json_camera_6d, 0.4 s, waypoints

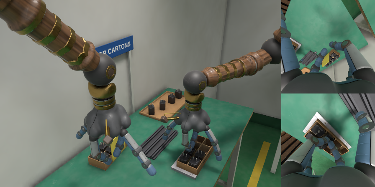R 199 212 928, 4 90 44, 58 -38 72, 0, tips 0 -9 179, 115 0 177, 0 11 179, -116 0 177. L -87 190 706, 5 89 46, -58 40 -71, 16, tips 0 18 179, 146 0 158, 0 -17 179, -146 0 157. Camera 682, -4 -89 -45
{"right": {"position": [0.199, 0.212, 0.928], "rotation": [-0.811, -0.232, 0.537, 0.584, -0.381, 0.717], "gripper": 0.000, "thumb": [0.000, -0.009, 0.179], "index": [0.115, 0.000, 0.177], "middle": [0.000, 0.011, 0.179], "ring": [-0.116, 0.000, 0.177]}, "left": {"position": [-0.087, 0.190, 0.706], "rotation": [0.810, 0.230, -0.539, -0.584, 0.400, -0.707], "gripper": 0.016, "thumb": [0.000, 0.018, 0.179], "index": [0.146, 0.000, 0.158], "middle": [0.000, -0.017, 0.179], "ring": [-0.146, 0.000, 0.157]}}

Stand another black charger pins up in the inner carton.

{"right": {"position": [0.196, 0.188, 0.924], "rotation": [-0.821, -0.229, 0.523, 0.569, -0.391, 0.723], "gripper": 0.015, "thumb": [0.000, -0.016, 0.179], "index": [0.131, 0.000, 0.168], "middle": [0.000, 0.018, 0.179], "ring": [-0.132, 0.000, 0.168]}, "left": {"position": [-0.087, 0.190, 0.706], "rotation": [0.810, 0.230, -0.539, -0.584, 0.399, -0.707], "gripper": 0.016, "thumb": [0.000, 0.019, 0.178], "index": [0.145, 0.000, 0.158], "middle": [0.000, -0.018, 0.178], "ring": [-0.145, 0.000, 0.158]}}
